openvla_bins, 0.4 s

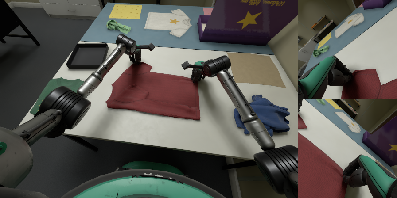R 236 -105 658, 1 51 86, 12 -85 51, 0, tips 15 37 125, 22 51 126, 4 51 126, -13 47 121, -28 49 110. L -62 -217 735, 2 51 86, -11 86 -50, 0, tips 14 -42 125, 22 -49 125, 4 -49 126, -13 -47 121, -27 -49 110. Base. Head 6 51. Camera 1297, -1 -54 -84

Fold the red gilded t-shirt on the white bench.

128 126 121 128 128 128 1 131 154 115 126 114 122 129 123 124 128 128 128 128 128 128 128 126 118 128 128 128 0 129 117 121 127 134 125 129 131 126 128 128 128 128 128 128 128 128 128 128 128
